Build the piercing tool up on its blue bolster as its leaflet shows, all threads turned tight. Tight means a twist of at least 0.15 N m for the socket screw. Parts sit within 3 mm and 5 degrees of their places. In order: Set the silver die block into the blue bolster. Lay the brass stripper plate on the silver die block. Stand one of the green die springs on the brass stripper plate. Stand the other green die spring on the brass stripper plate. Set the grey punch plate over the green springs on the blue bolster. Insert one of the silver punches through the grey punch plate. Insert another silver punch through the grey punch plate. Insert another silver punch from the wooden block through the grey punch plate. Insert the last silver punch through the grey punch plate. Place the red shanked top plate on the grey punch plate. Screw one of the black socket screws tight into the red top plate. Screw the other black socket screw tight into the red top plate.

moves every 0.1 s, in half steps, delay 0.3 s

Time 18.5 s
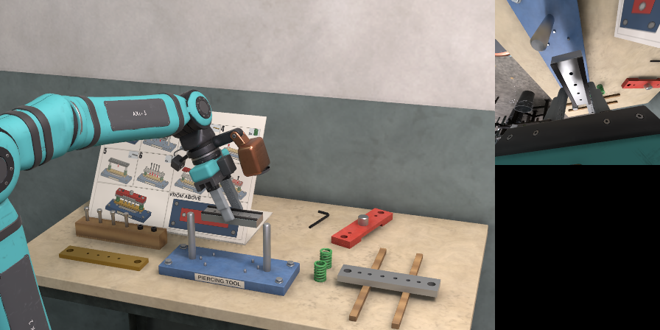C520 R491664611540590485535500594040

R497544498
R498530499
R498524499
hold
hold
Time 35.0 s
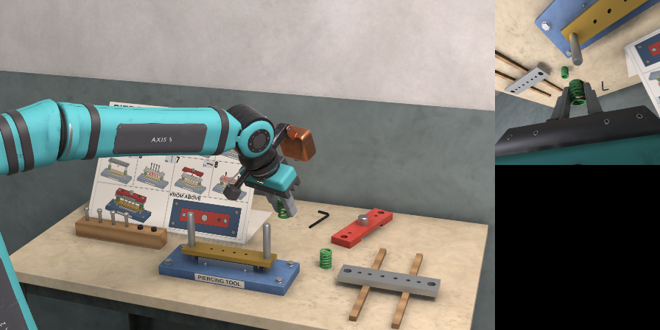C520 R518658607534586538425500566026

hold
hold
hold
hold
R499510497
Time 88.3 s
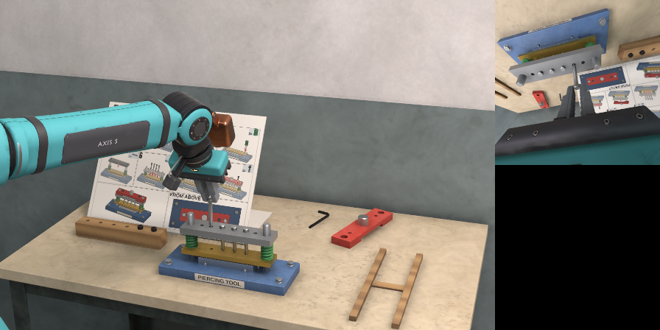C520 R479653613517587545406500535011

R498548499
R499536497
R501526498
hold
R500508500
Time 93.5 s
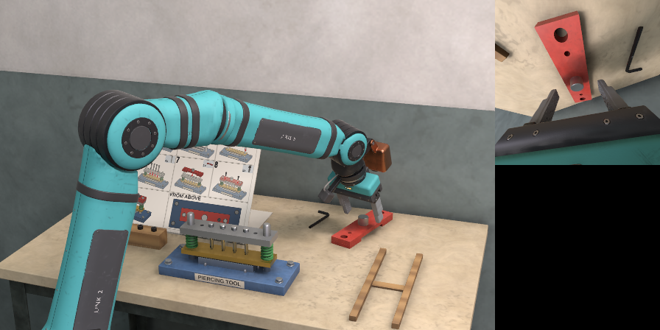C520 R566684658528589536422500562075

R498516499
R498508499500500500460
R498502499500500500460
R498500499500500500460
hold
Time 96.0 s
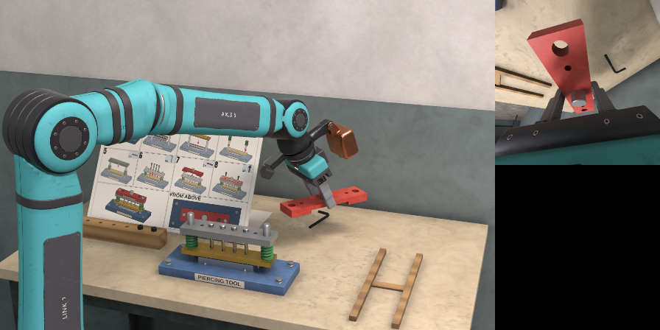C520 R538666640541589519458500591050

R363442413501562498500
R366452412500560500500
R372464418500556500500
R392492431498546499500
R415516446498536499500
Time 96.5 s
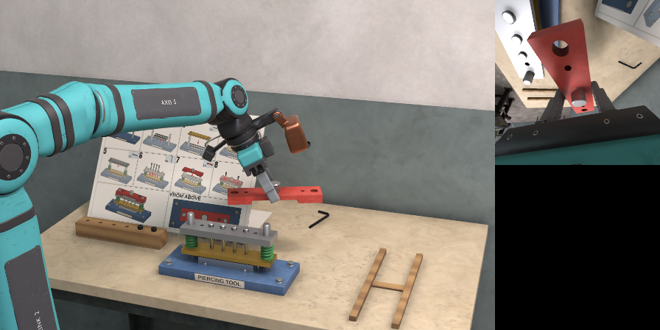C520 R510655621545589500502500600050

R448532466498522499500
R473534483
R490524494500504500500
hold
hold
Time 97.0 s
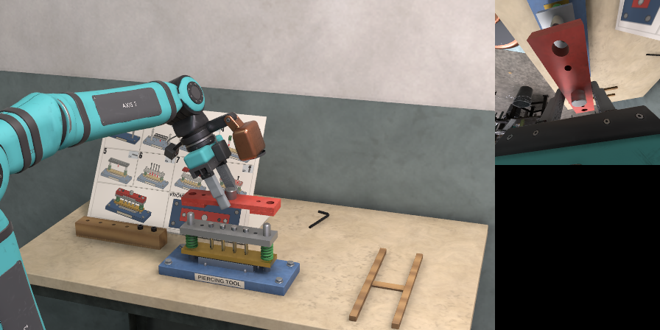C520 R489654608543589485534500594050

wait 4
R499496497
hold
hold
hold
R498502499
R498510499
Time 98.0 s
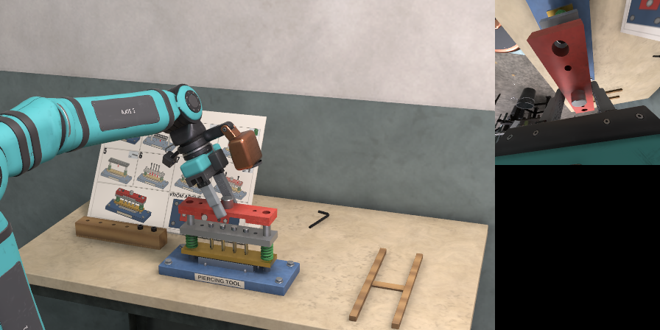C520 R488657607542589484535500594050

R498514499
R498516499
R498514499
R498514499
hold
hold
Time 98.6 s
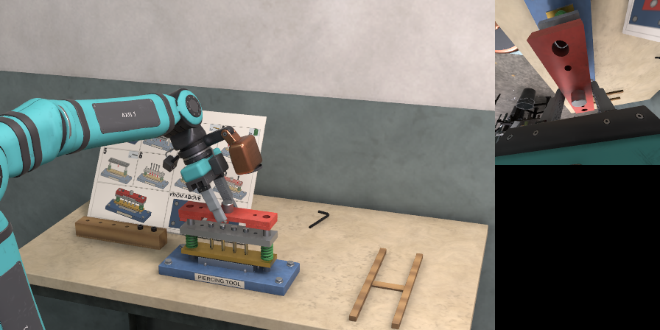C520 R488660607543589484535500594050

hold
hold
R498502499
R498510499
R498514499
R498514499
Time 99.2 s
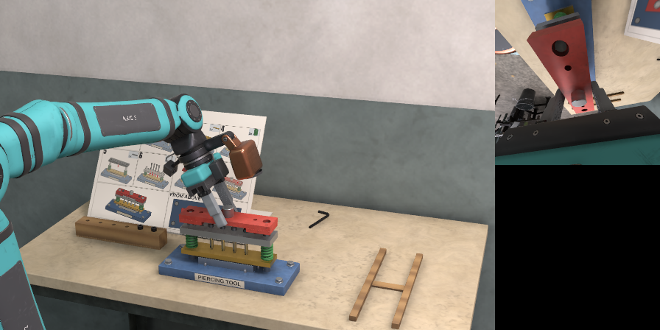C520 R488662607542589484535500594050

hold
R497502498
hold
hold
R499504497500500500512
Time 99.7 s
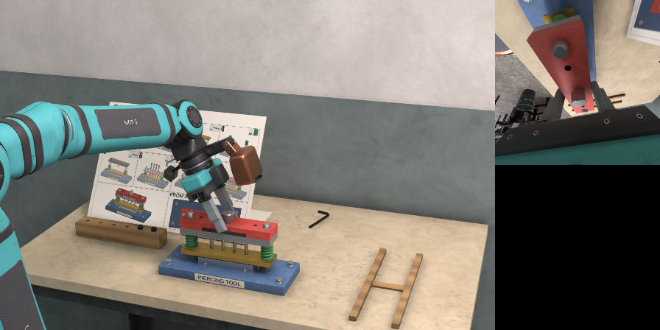C520 R488666607542589484535500594050

hold
hold
hold
R500494500
R500476500
R497450501500496500500
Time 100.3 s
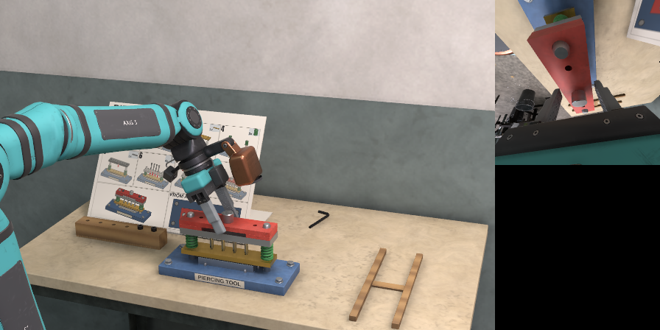C520 R488666607542589484535500594062

R495426504499488502500
R486420513500466504500
R474432527502436508500
R461456538502408513462
R451484546501388514500
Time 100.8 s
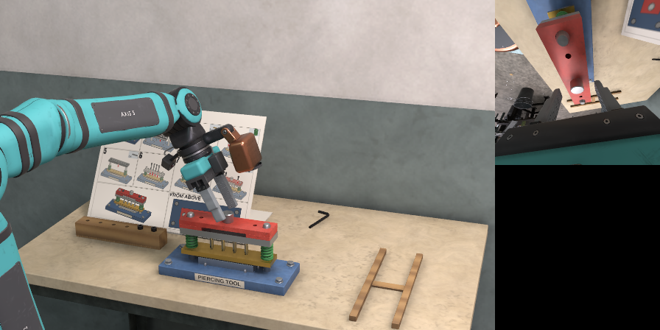C520 R487657608543589486531500595062

R448506549498380515500
R443522549497376514500
R443532546492376514500
R441536545491374511500
R442536543490374510500
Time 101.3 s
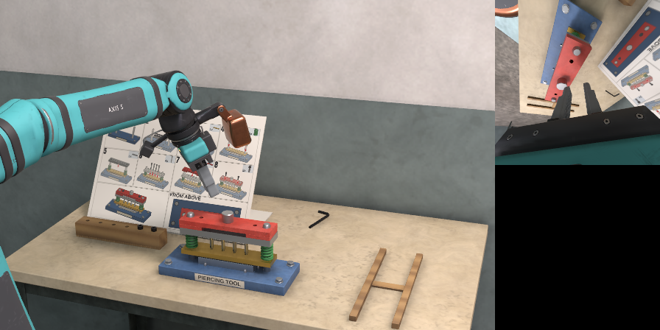C520 R479650616534593513462501593024

R443536541488374509500
R444538540485376506500
R443538537485376503500
R444538535484376500500
R445538533485376498500
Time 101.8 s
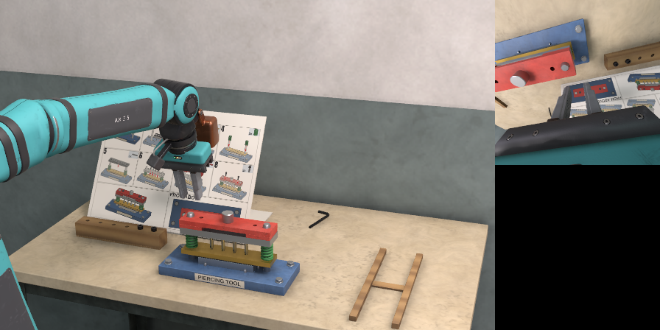C520 R467657626508597524404501526024

R448538533484376496500
R450538532486376492500
R452540533487376490500
R454542534491376488500
R456548535492380489500
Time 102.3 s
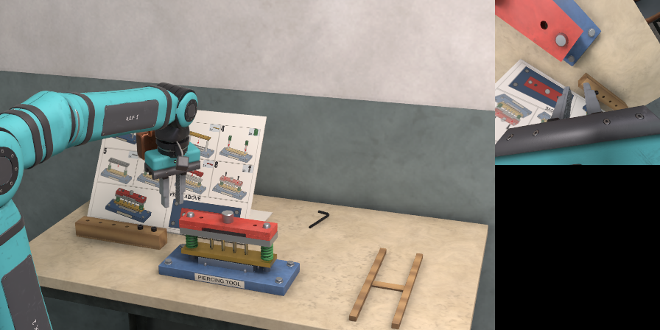C520 R457664633493599513415501448024

R459552532495390488500
R468556525499410490500
R477558517499438493500
R488554509500464496500
R494548503
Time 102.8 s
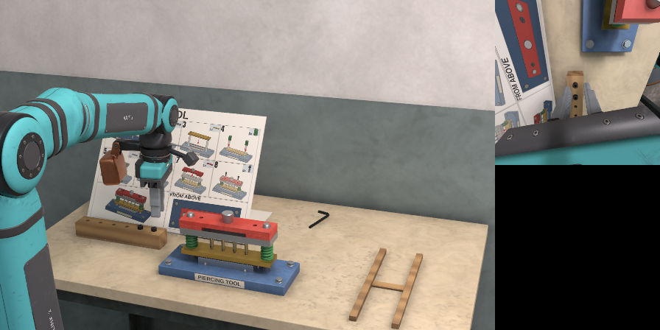C520 R446674641498600500494500400024

R497534501500494500500
R498518499
hold
hold
hold
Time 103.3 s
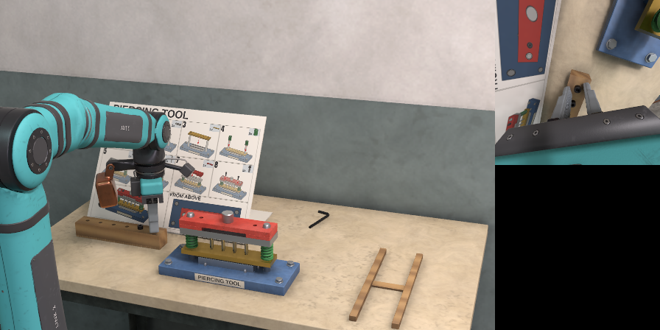C520 R444683643500600499516499401024

R499502497502500501476
hold
hold
hold
hold
hold
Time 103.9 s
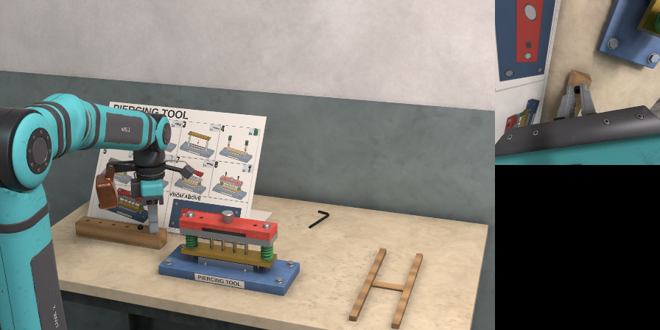C520 R444684643500600500516500401012

R500492500
R500478500
R501456498
R502430497
R516410493500498500500
R540398486500494500500
R570404477498490499500
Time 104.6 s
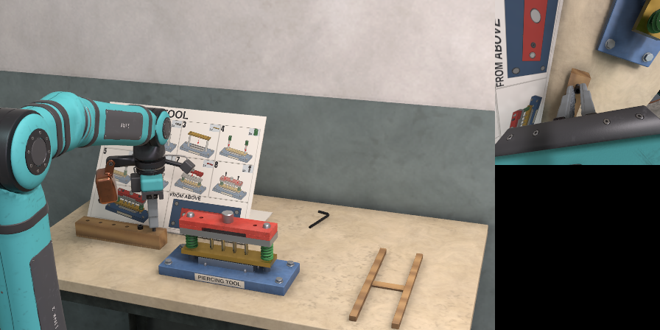C520 R444680643500600500516500401012

R601418467499486497500
R622438458499484497500
R632452447501484498500
R632462436500482500500
R629464425499482497500
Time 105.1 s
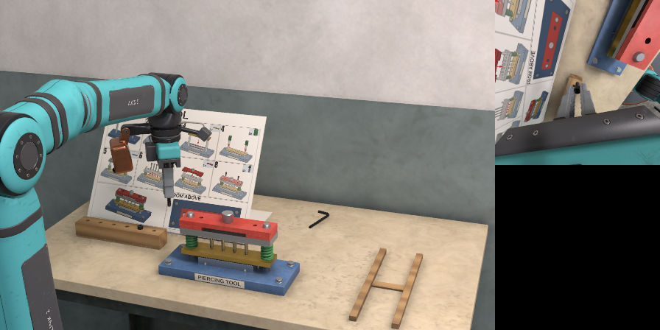C520 R457660639499600500523500403012

R620466411499480497500
R611466399499480497500
R599472392499482497500
R589482389498482499500
R576502400498486499500
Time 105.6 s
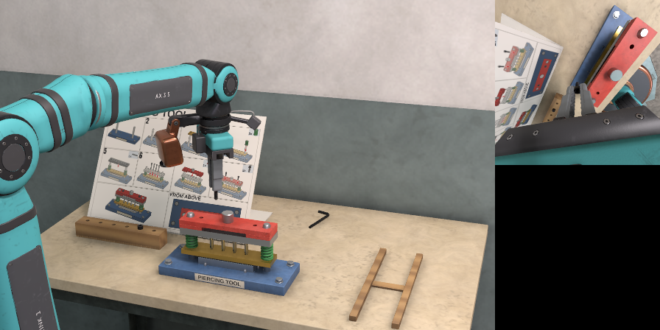C520 R483652624499600501536501407012

R560526421498488499500
R538540448
R520542472
R507532488
R501520494
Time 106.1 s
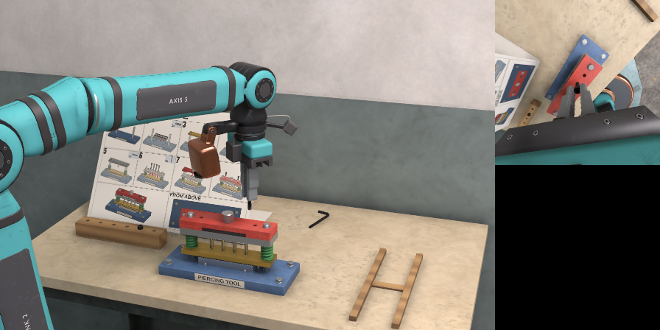C520 R500650604499600501546501411012

hold
hold
hold
R500508500
R500514500
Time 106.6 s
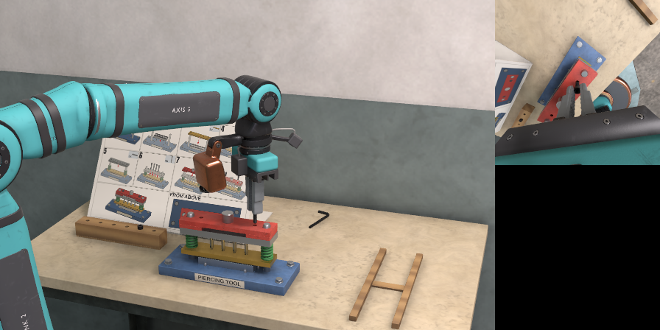C520 R502655602500600500547500411012

R501524498
R499530497
R499530497
R498526499
R498516499
R498510499
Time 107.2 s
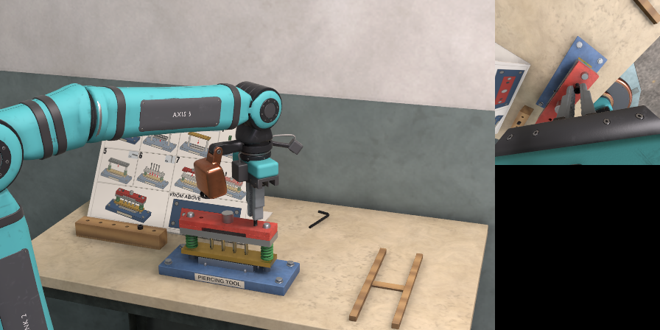C520 R502659602500600500546500411012

hold
hold
R499502497500544500500
R499504497500590500500
R498504499500624500500
R498504499500634500500
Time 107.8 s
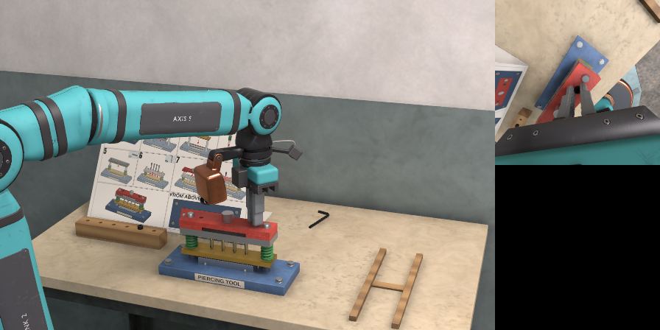C520 R502662602500600500546500411012

R498504499500638500500
R499504497500640500500
R499504497500640500500
R499504497500640500500
R499504497500638500500
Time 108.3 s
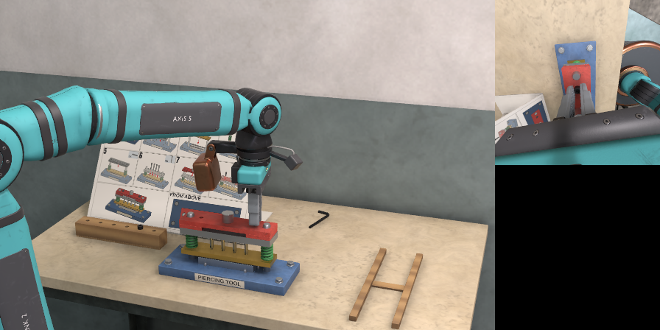C520 R502662602500600500469500405012

R498504499500638500500
R498504499500640500500
R499504497500640500500
R499504497500640500500
R499504497500640500500
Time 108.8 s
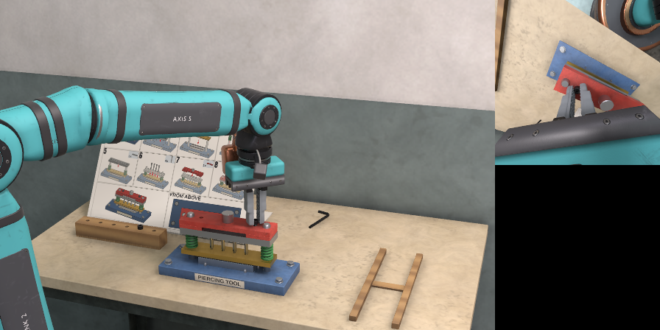C520 R502662602500600500403500476012

R499504497500640500500
R499504497500640500500
R499504497500638500500
R499504497499640502500
R499504497499640502500
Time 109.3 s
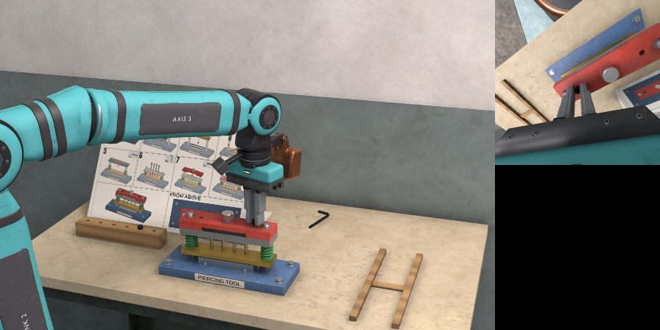C520 R502662602500600501429500570012

R499504497497640501500
R499502497498638499500
R499502497498638499500
R499502497500640500500
R499504497499640502500
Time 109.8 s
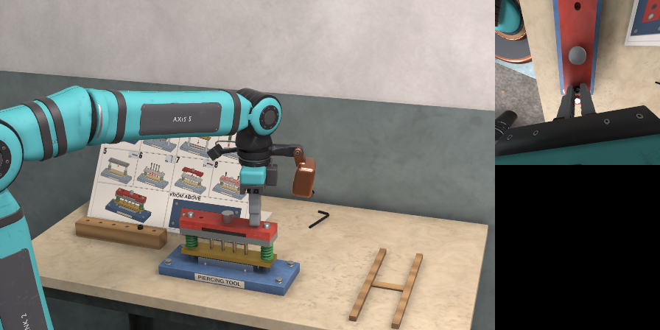C520 R502662602500600501522499597012

R499504497499638502500
R499504497499638502500
R499504497500636500500
R499504497500608500500
R499502497500564500500
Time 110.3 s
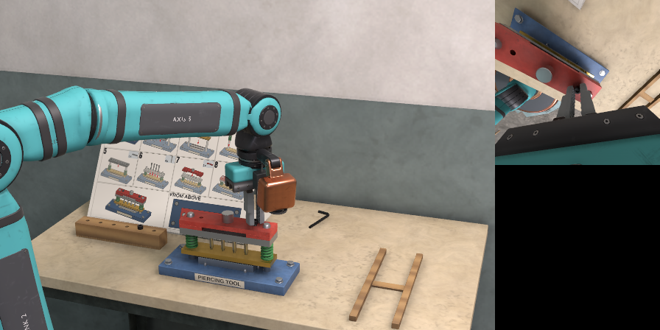C520 R502662602500600500595500532012

hold
hold
hold
hold
R499502497500498500510
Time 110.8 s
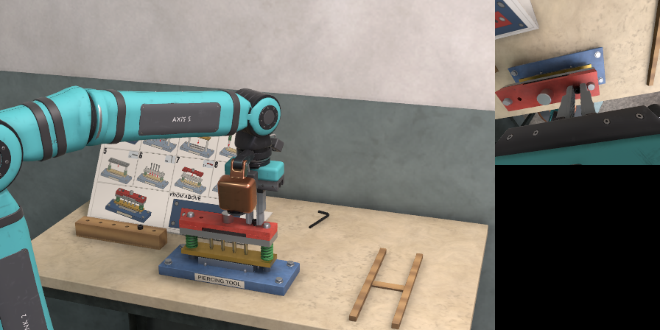C520 R502662602500600500594500466012

R499502497500498500504
R499500497500486500500
R502492497498446499500
R501486498498402499500
R500486500500374500500
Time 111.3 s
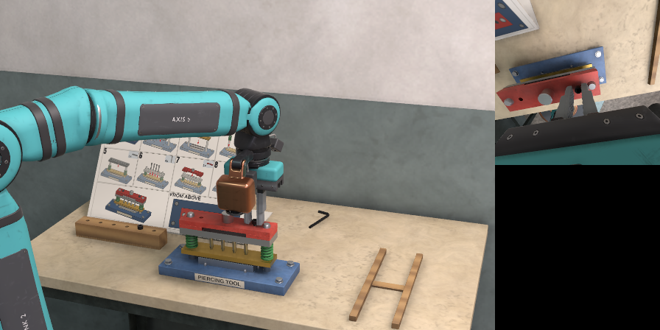C520 R502662602500600501594500466016

R498494499500364500500
R498498499500362500500
R498500499500360500500
R498500499500360500500
R499500497500360500500
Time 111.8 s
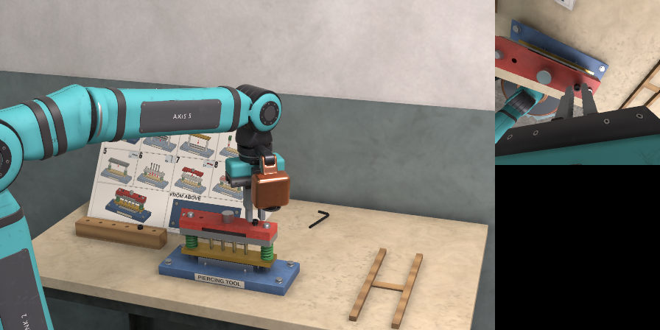C520 R502660602500600500592500538016

R499502497501360498500
R499502497503360499500
R498502499502360501500
R498500499500362500500
R498500499500362500500
